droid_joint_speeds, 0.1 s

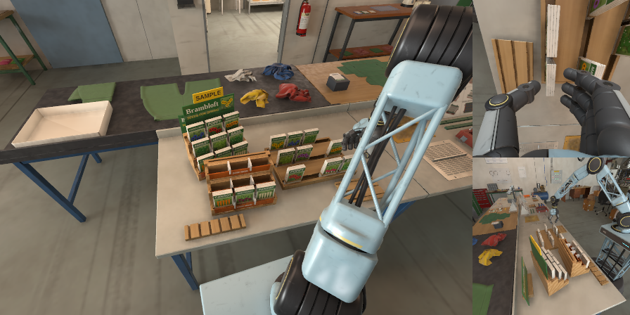R joints 47 37 -5 97 10 44 -55, 526 -537 163, 8 0 -100, 100 -5 8, 40, tips 0 -33 176, 30 31 178, 0 31 178, -30 31 178. Torso joints 507. Base. Camera 17 181 858, 66 -19 -73, -28 -96 0

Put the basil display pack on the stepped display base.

[0.01, 0.09, 0.02, 0.02, 0.01, -0.10, -0.01, 0.78, 0.000, 0.031, 0.000, 0.000, -0.030, 0.000, 0.000, -0.026, 0.000, 0.000, -0.026, 0.000, 0.000, 0.000, 0.000, 0.00]
